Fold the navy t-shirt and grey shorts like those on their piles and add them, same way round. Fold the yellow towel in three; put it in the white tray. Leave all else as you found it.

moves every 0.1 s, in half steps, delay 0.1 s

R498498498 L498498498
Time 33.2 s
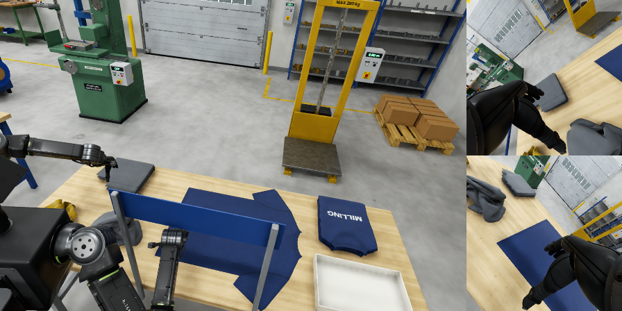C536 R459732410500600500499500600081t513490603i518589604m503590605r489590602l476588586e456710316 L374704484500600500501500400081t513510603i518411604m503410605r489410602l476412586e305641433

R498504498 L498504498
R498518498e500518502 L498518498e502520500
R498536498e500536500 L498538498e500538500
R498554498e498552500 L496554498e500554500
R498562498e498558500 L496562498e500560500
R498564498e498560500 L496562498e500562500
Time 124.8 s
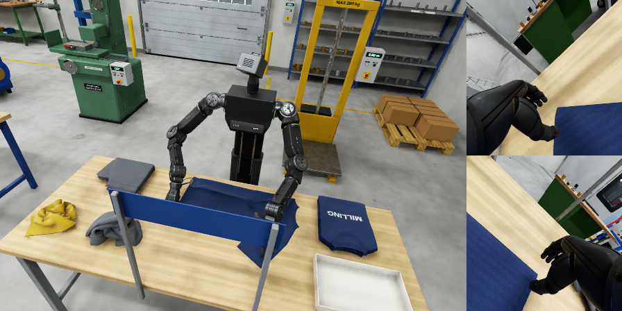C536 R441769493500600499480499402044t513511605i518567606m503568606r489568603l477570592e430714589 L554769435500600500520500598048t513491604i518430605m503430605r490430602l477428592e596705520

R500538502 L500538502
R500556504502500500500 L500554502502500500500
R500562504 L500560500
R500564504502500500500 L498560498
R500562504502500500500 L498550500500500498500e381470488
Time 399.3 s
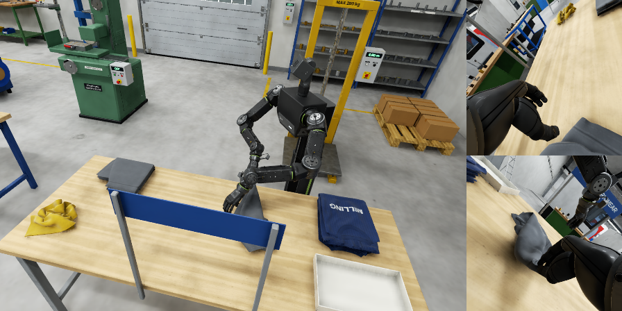C536 R548763552495597475480474405000t513538602i517549606m503547604r489543602l477544592e537723659 L515749480504600503584495555046t513490604i518431605m503431606r489431602l477429592e607692502

L495582510500488500500
L497594510500486500500
L497600510500486498500
L499602508498486498500
L499598506498490500500
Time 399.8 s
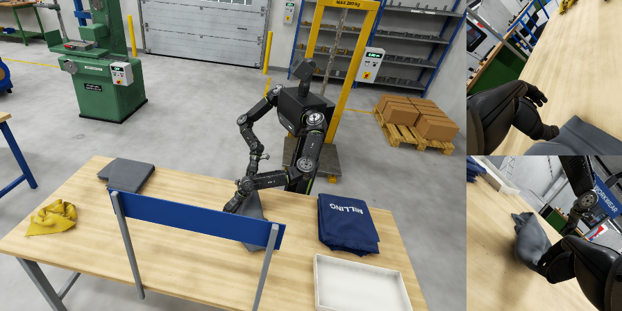C536 R548763552495597475480474405000t513538602i517549606m503547604r489543602l477544592e537723659 L514766481505600504579494561046t513490604i518431605m503431606r489431602l477429592e601700507

L502588504498492500500
L502574504
L502556502
L502534504
hold
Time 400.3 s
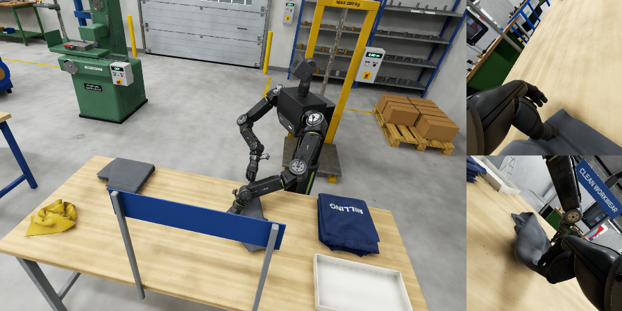C536 R548763552495597475480474405000t513538602i517549606m503547604r489543602l477544592e537723659 L514782481505600504576494565046t513490604i518431605m503431606r489431602l477430592e597707513

hold
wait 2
L502498502
L502500502
L502502502
L502504504
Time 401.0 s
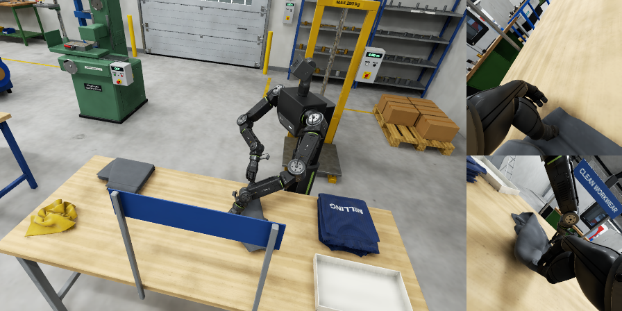C536 R548763552495597475480474405000t513538602i517549606m503547604r489543602l477544592e537723659 L513783481505600504576494565046t513490604i518431605m503431606r489431602l477429592e596708513

L502504504
L502504504
L502504504
L502504504
L502504504
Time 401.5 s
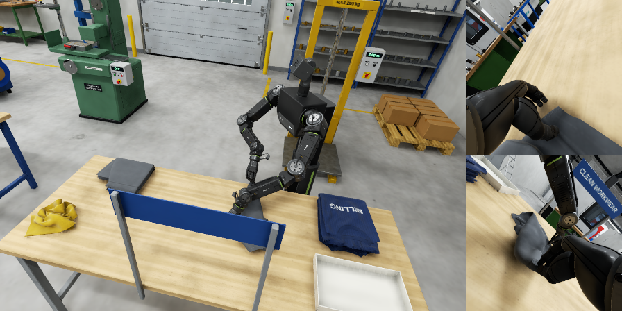C536 R548763552495597475480474405000t513538602i517549606m503547604r489543602l477544592e537723659 L513784481505600504576494565046t513490604i518431605m503431606r489431602l477430592e596708514

L504504502
L504504502t500497500i500503500m500503500r500503500l500502500
L504504502t500495500m500502500r500506500l500506500
L502504502t500498500i500502500m500502500r500502500l500501500
Lt500494500i500503500m500502500r500504500l500504500
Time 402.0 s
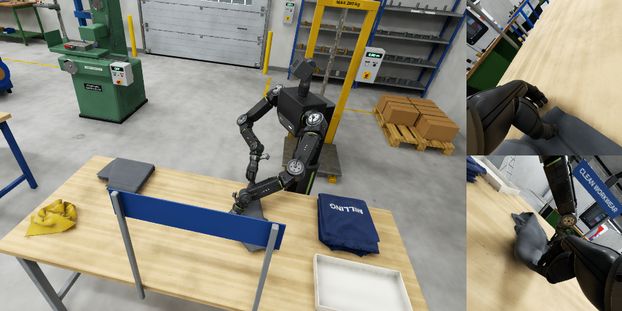C536 R548763552495597475480474405000t513538602i517549606m503547604r489543602l477544592e537723659 L514786481505600504576494565041t513487604i518434605m503433606r489435602l477433592e595709514

Lt500498500m500503500r500501500l500502500
Lt500497500m500502500r500505500l500505500
Lt500491498i500505499m500503499r500505500l500504500
Lt500496500i500504500m500504500r500502500l500502500
Lt500494499i500503499m500503499r500503500l500503500
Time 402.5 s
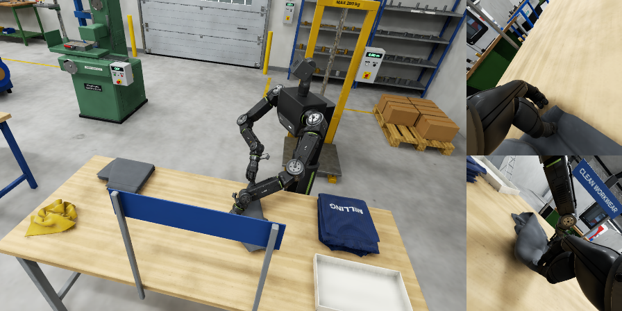C536 R548763552495597475480474405000t513538602i517549606m503547604r489543602l477544592e537723659 L514786481505600504576494565031t513481604i518439605m504437605r489440602l477438592e595709515

L502498504t500501501i500500501m500501500r500499500l500499500
L502500504t500498500i500501500m500501500r500503500l500503500
Lt501491498i500505499m500502499r500503500l500503500
Lt500498500i500503500m500504500r500501500l500502500
Lt500494499i500503500m500501500r500502500l500503500
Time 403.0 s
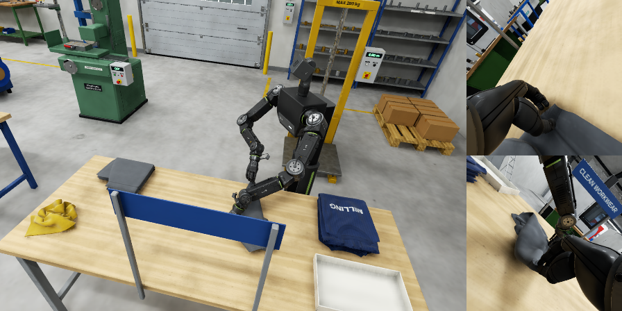C536 R548763552495597475480474405000t513538602i517549606m503547604r489543602l477544592e537723659 L514786482505600504576494565022t513476603i518443605m504441604r489443602l477441592e595709515

Lt501488497i500506499m500503500r500502500
L502500502t502481494i500510497m500505499r500504500l500503500
L502502502t501483494i500509497l500503500
Lt501489496i500507498m500505499r500503500l500503500
Lr500503500l500503500
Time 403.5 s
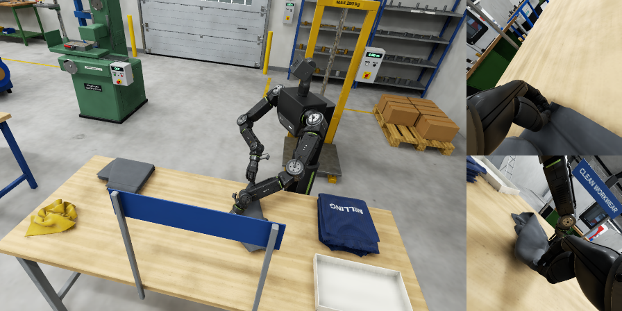C536 R548763552495597475480474405000t513538602i517549606m503547604r489543602l477544592e537723659 L514787481505600504576494565002t514463600i518450603m504447604r489447602l477446592e595709515

Lt500494498r500503500l500503500
L502500504t500498500i499504500r500503500
L502502504t500501501i499502500m500500501l500502500
Lt500503502i500501500r500502500l500502500
Lt500504502
Lt500502501i500501500r500502500
Lt500497500i500503500m500501500l500501500
Lt501493498i500505499m500502500
Lt501488495i499509497m500504499l500501500
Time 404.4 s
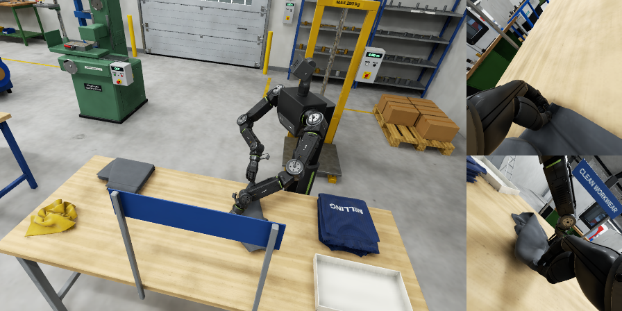C536 R548763552495597475480474405000t513538602i517549606m503547604r489543602l477544592e537723658 L514787482505600504576494565001t514464602i518451605m504449604r489453602l477451592e595709515

Lt501486494i499510497m500505499r500502500l500502500
hold
Lt502486494i500511496m500503499
Lm500503499r500502500l500502500
L504502502t502485494
Lt502485493i499512496
Lm500503499
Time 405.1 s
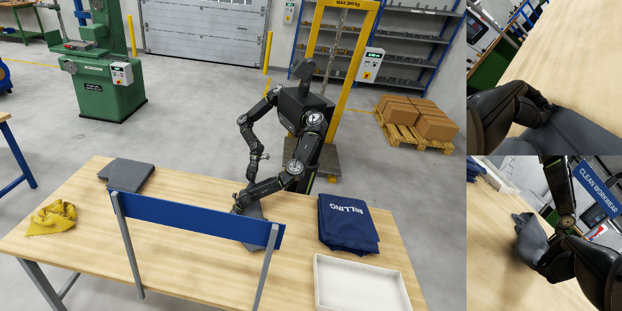C536 R548763552495597475480474405000t513538602i517549606m503547604r489543602l477544592e537723658 L514786482504600504576494565000t513463602i518451605m503453604r489456602l477454592e595709515

Lr500501500l500501500
L502504502t502485493
Li499513495
hold
Lt502484493
hold
L504502502
R500498502 L504494502m500504498r500501500l500501500
R500494504498500500500 L504482502498500502500
R500490504496500502500 L506464503496500504500
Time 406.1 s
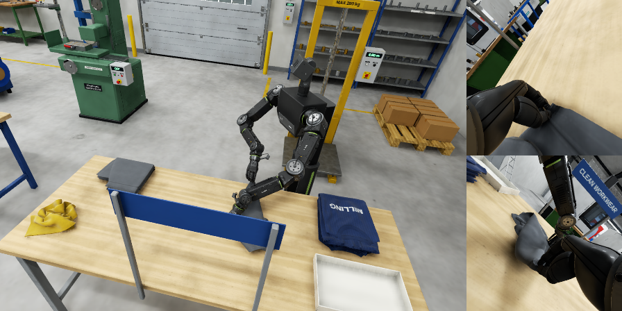C536 R548763552495597475480474405000t513538602i517549606m503547604r489543602l477544592e536723659 L514786482505600504576494565000t513462603i517451606m503454604r489457602l477456592e596709514

R501484506 L508446503495502506500
R501478508494500501500 L512432505493502507500
R501474510494500501500 L514424503493502509500
R501468510492502503500 L516420503491500511500
R499464512490502503500 L516418501491500511500
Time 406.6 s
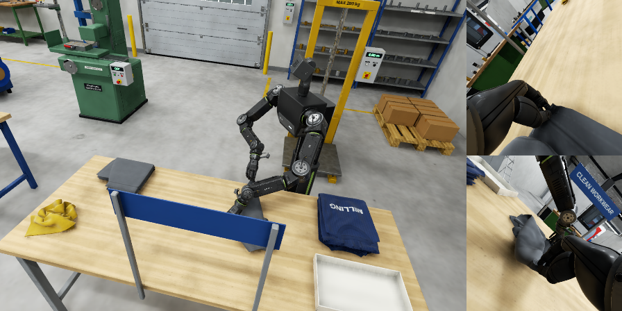C536 R548759553494596472480471406000t513538602i517549606m503547604r489543602l477544592e536723661 L515776482500600500577500564000t513462603i517451606m503454604r489457602l477456592e604705508

R501460512488504503500 L520420500491500511500
R499458512488504503500 L522420500491500513500
R501454512488504503500 L524420498489500513500
R501448512488504503500 L524420498489500513500
R501446512488502503500 L524418498489500513500
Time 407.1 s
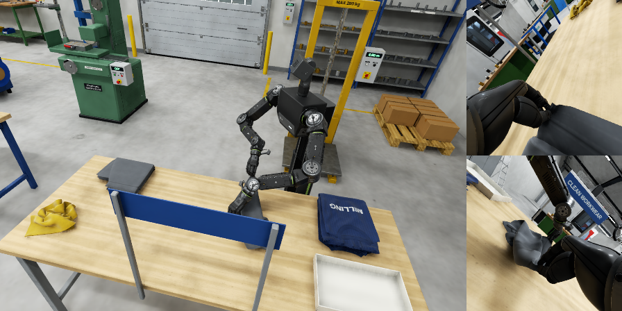C536 R548752554491593465479464409000t513538602i517549606m503547604r489543602l477544592e536724664 L518760481492599493576511564000t513462602i517451606m503454604r489458602l477456592e614699502

R501444512488502503500 L524418498489500513500e542464480
R501442512488502503500 L524420498489500513500e540462481
R501442512486504503500 L522420500489500513500
R499440510486504503500e491494509 L520420500489502513500
R499440510486506505500e493494507 L518420502489502513500
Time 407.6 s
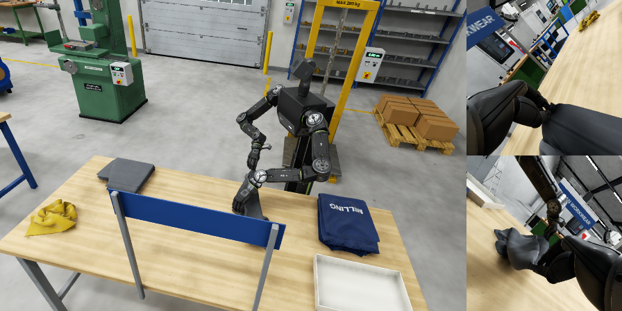C536 R548741556489590457478456413000t513539602i517549606m503547604r489543602l477544592e536723667 L522745480483597485574523563000t513462602i517451606m503454604r489458602l477456592e623692499

R501438508484506505500 L516420501489502513500
R501436508481506506500 L516418501489502515500
R501436508481506506500 L516418501489500515500
R501434508481506506500 L516418501487502515500
R501432508481506506500 L514418501487502515500
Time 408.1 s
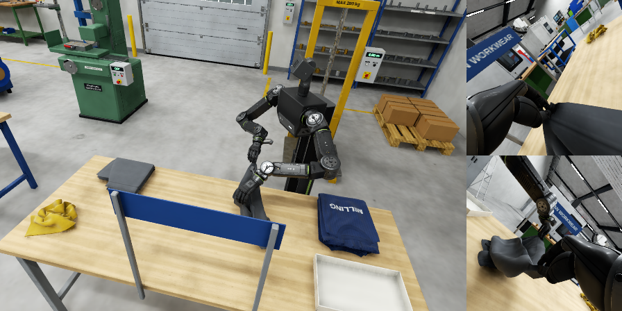C536 R547729557484584448476446419000t513539602i517549606m503547604r489543602l477544592e535723668 L525729479474594478572534560000t513462602i517451606m503454604r489458602l477456592e630686497

R501428508479506506500 L514420501487502515500
R499428508479506506500 L514418501487502515500
R501426506479506506500e497496490 L514420503489502515500
R501424506481506506500 L514418503488500517500
R501422506481508506500 L512418503486500517500
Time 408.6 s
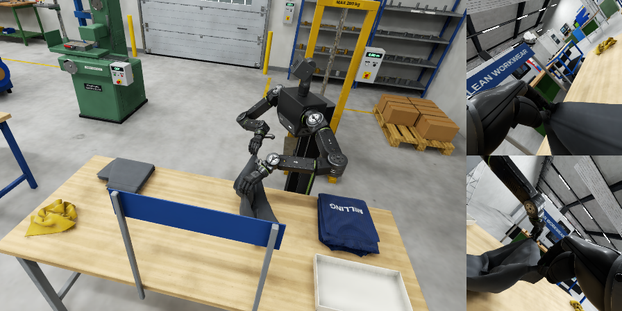C536 R547715557479576438476435428000t513539602i517549606m503547604r489543602l477544592e535723667 L527714479464589471569546556000t513462602i517451606m503454604r489458602l477456592e636681496

R499420508481508506500 L512418501486502517500i499514495
R499418506479508508500 L512418501487502515500
R499416506479506508500 L510418503487502515500
R501416506481506508500e490486473 L510418503487502515500t502484492r500501500
R499418506481506506500e488484473 L508422505489502515500i500514494
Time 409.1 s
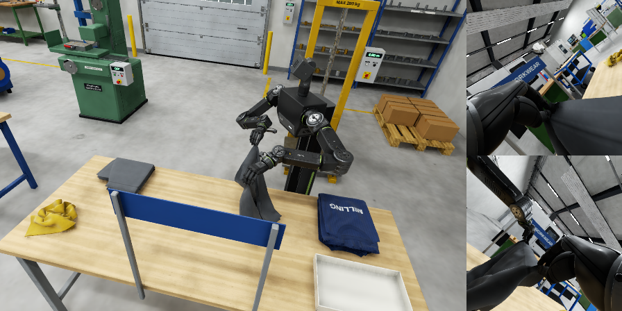C536 R547699557472566431476425438000t513539602i517549606m503547604r489543602l477544592e535722663 L529698478455581464564558551000t513462602i517451606m503454604r489458602l477456592e640677496

R501424506484506505500e488482473 L508428505489502513500
R501436506486506505500 L506440505491500511500
R502448504488504505500 L506454505493500509500
R502466504 L504470502495500506500
hold
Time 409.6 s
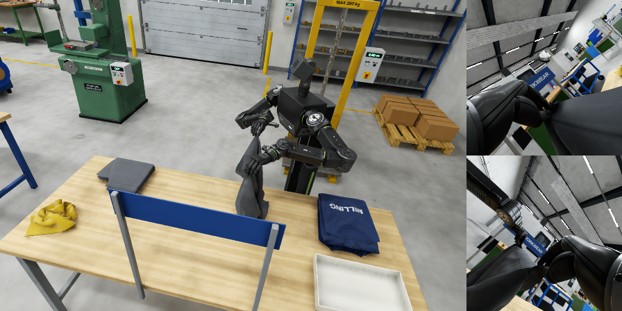C536 R546686557467558426477419447000t513539602i517549606m503547604r489543602l477544592e533719658 L530686478448575459559566547000t513462602i517451606m503454604r489458602l477456592e642675496

hold
hold
hold
hold
hold
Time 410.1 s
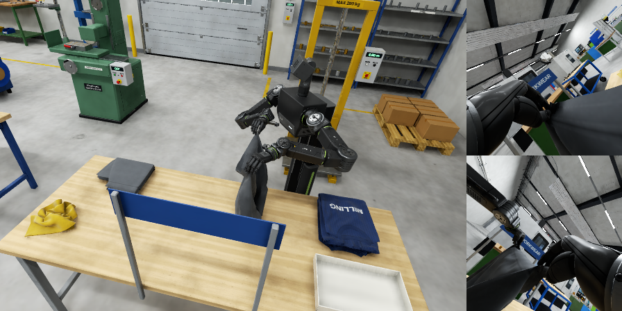C536 R546684557467557425477418448000t513539602i517549606m503547604r489543602l477544592e533719658 L530685478448575459559567546000t513462602i517451606m503454604r489458602l477456592e642674496

R501498506
L504496504
hold
hold
L502496504
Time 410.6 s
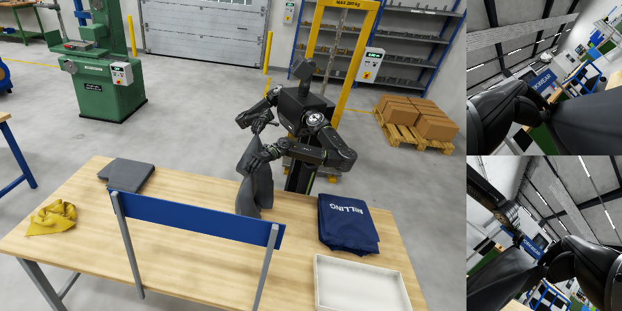C536 R546684558467557425477418448000t513539602i517549606m503547604r489543602l477544592e533719658 L530685478448575459559567546000t513462602i517451606m503454604r489458602l477456592e642674496

hold
hold
hold
R502490504e498490498 L502488504e498490500
R502476504e498476498 L502474504e498476500
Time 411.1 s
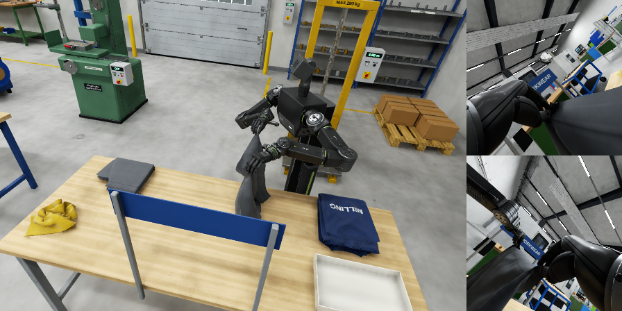C536 R546684558467557425477418448000t513539602i517549606m503547604r489543602l477544592e533719658 L530685478448575459559567546000t513462602i517451606m503454604r489458602l477456592e642674496

R502456504e498458496 L502454504e498460500
R504438504e497444494 L502438504e498450500
R504432504e499438494 L502432504e498446500
R504432504e498438496 L502432502e498442500
R502436504e500440498 L502436502e498442500
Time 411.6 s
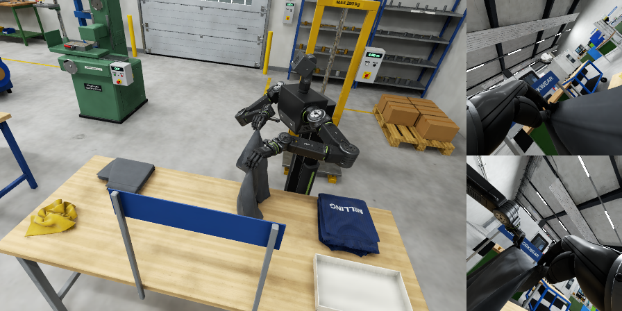C536 R546675558467557425477418448000t513539602i517549606m503547604r489543602l477544592e532709657 L530675478448575459559567546000t513462602i517451606m503454604r489458602l477456592e642665496

R502438504e500440498 L502438502e498442500
R502442504e500442500 L502440504e498444500
R502442504e500442500 L502442504e498444500
R502446504e502444502 L502444504e498444500
R502456504e503452506 L502456504e500448500
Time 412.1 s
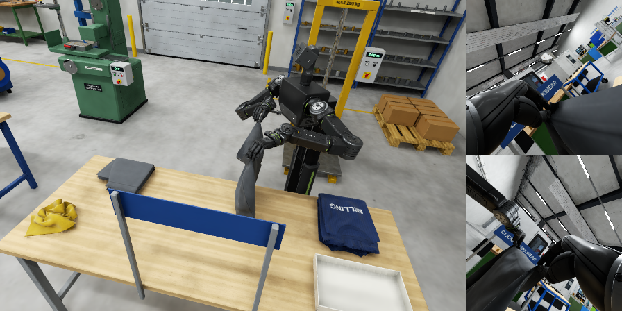C536 R546664558467557425477418448000t513539602i517549606m503547604r489543602l477544592e532698657 L530664478448575459559567546000t513462602i517451606m503454604r489458602l477456592e642654496

Re503468506 L504472504
hold
hold
R502496504
hold
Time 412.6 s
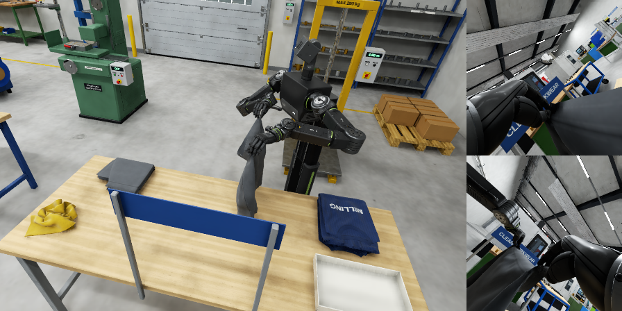C536 R546660558467557425477418448000t513539602i517549606m503547604r489543602l477544592e533694658 L530660478448575459559567546000t513462602i517451606m503454604r489458602l477456592e642649496

hold
hold
L502496504
hold
hold
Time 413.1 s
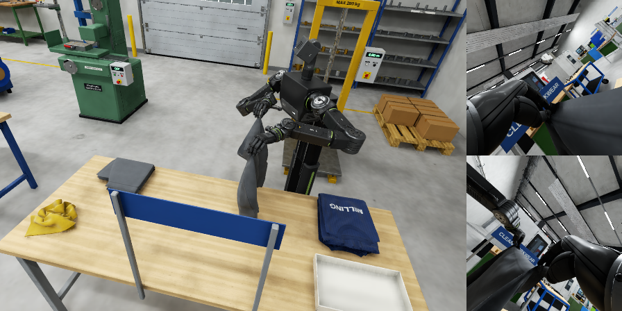C536 R546659558467557425477418448000t513539602i517549606m503547604r489543602l477544592e533694658 L530660478448575459559567546000t513462602i517451606m503454604r489458602l477456592e642649496

hold
hold
hold
R493506507502498498500 L493504505
R485516511504498498500 L483514507500500498500
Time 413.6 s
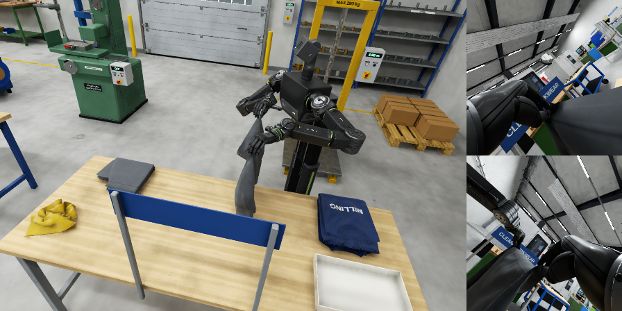C536 R546659558467557425477418448000t513539602i517549606m503547604r489543602l477544592e533694659 L530660478448575459559567546000t513462602i517451606m503454604r489458602l477456592e642649496

R473532512506496497500 L471528508502500496500
R465544513508494495500 L463542509503500494500
R461560513510492495500 L461554511505498492500
R463570513510492495500 L461566511507496491500
R465578513510494497500 L465574509509494491500
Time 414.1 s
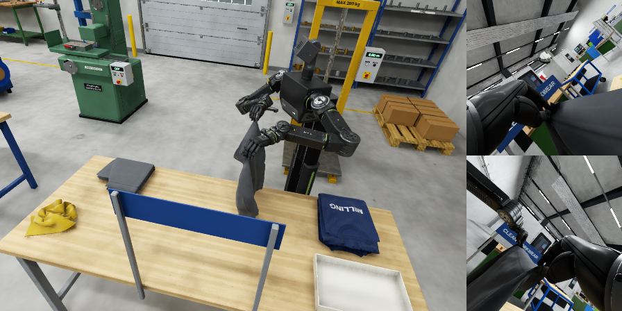C536 R540667559471562427477421443000t513539602i517549606m503547604r489543602l477544592e532694668 L524667479450577460561564547000t513462602i517451606m503454604r489458602l477456592e634654496

R469582511510494497500 L467580509509494489500
R473584512510494497500e506506547 L471584508509494489500
R477588510510494495500e508506541 L475586508509494489500
R481586508510494495500e509506535 L481586506509494489500
R485582507508494497500e512508527 L485580507509494491500
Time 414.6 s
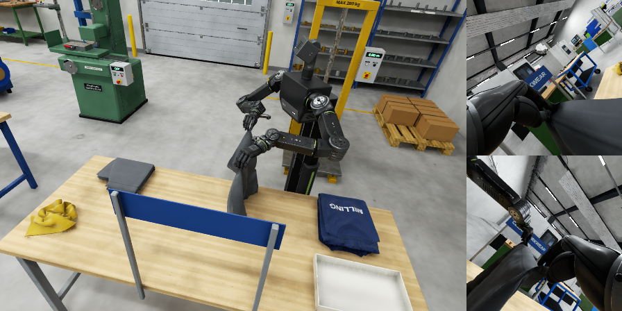C536 R534684560476567430478426436000t513539602i517549606m503547604r489543602l477544592e534696677 L518684480458583464563556554000t513462602i517451606m503454604r489458602l477456592e626662497

R491568507506496499500 L492568505507494493500
R497554506504496498500 L495554506505496494500
R502534504504498498500 L500534504
R502516504
hold
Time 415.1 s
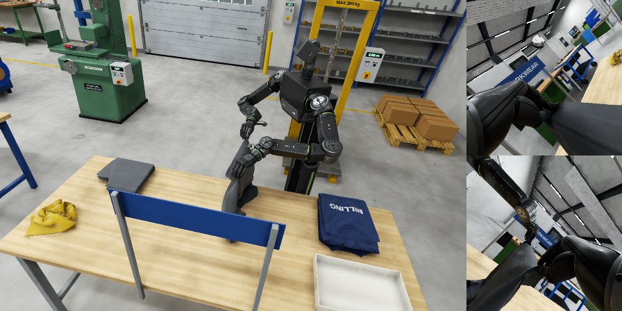C536 R533696561479571432478429433000t513539602i517549606m503547604r489543602l477544592e536698679 L516696481463586466564551558000t513462602i517451606m503454604r489458602l477456592e623666498

hold
hold
R502498504
B504498500
B513492500
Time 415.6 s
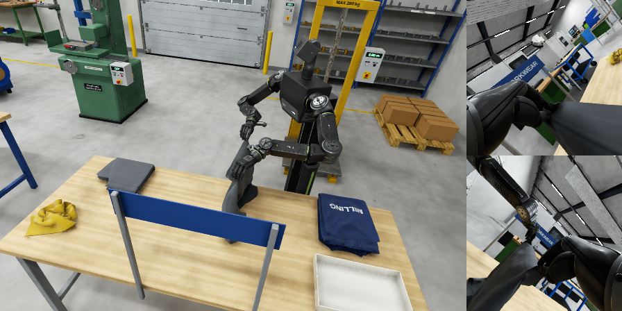C536 R533697561479571433478430432000t513539602i517549606m503547604r489543602l477544592e535698679 L516696481463586466564551558000t513462602i517451606m503454604r489458602l477456592e622666498

B525484500
L492500505 B536476500
L487500507500500498500 B544471499
B548468499
B548469500
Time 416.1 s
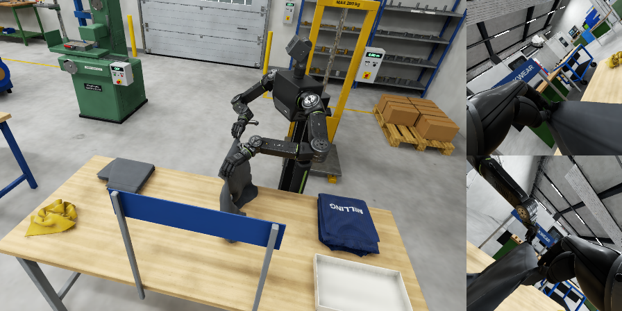C536 R514697566479571433478430432000t513539602i517549606m503547604r489543602l477544592e514698685 L497696485463586466564550558000t513462602i517451606m503454604r489458602l477456592e600666503

B544472500
B536477500
B525483500
B513492500
hold
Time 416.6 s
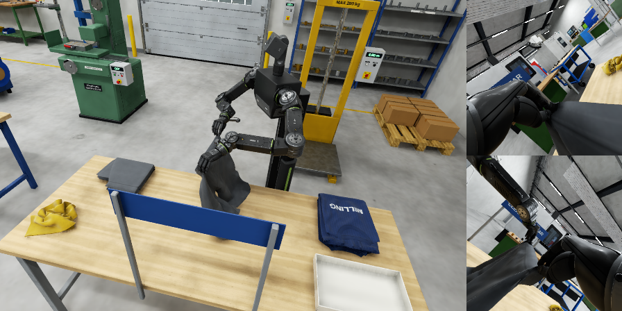C536 R492697570479571433478430432000t513539602i517549606m503547604r489543602l477544592e495698689 L475696490463587466564550558000t513462602i517451606m503454604r489458602l477456592e583665507

hold
hold
hold
hold
hold
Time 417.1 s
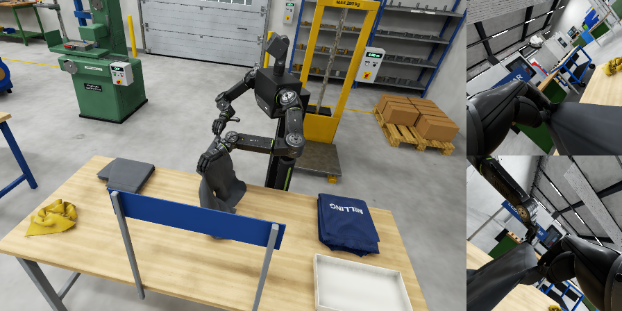C536 R493696570479571433478430432000t513539602i517549606m503547604r489543602l477544592e495698688 L476696489463586466564550558000t513462602i517451606m503454604r489458602l477456592e582666507

hold
hold
hold
hold
hold
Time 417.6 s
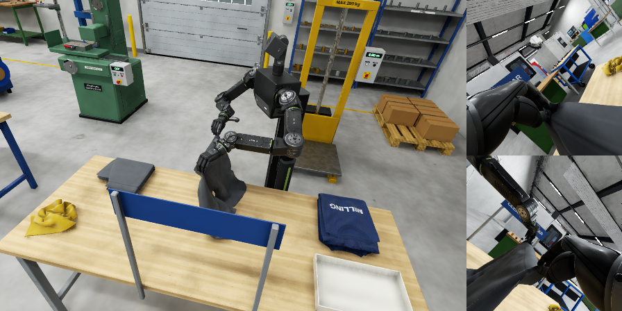C536 R492696570479571433478430432000t513539602i517549606m503547604r489543602l477544592e495698688 L475696490463586466564550558000t513462602i517451606m503454604r489458602l477456592e582666507

hold
hold
R502504504e500506498 L502504504e498508500
R504518502e500520498 L504516502e498520500
R504536502e500536498 L504536502e498538500
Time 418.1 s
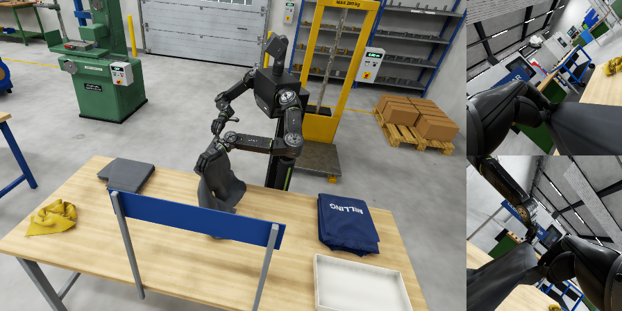C536 R492697570479571433478430432000t513539602i517549606m503547604r489543602l477544592e495699688 L475697490463586466564550558000t513462602i517451606m503454604r489458602l477456592e582667507

R502554502e502552500 L502554502e498554502
R502566504e504560502 L502566502e496562502
R502564504e502562502 L500564504e496564502
R502562504e500560500 L502560504e498562502
R502558504e500558500 L502556504e498562502
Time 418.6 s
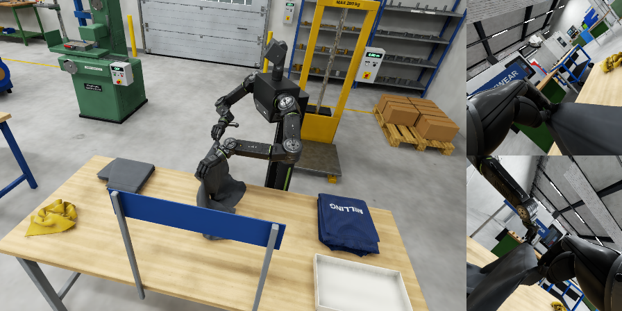C536 R492708570479571433478430432000t513539602i517549606m503547604r489543602l477544592e496710689 L475708489463587466564550558000t513462602i517451606m503454604r489458602l477456592e582677507

R502556504e500556500 L502554504e498558500
R502556504e500556500 L502554502e498558500
R502552504e498554500 L502552502e498556500
R502542504e492550497 L502542502e498552500
Le496538500
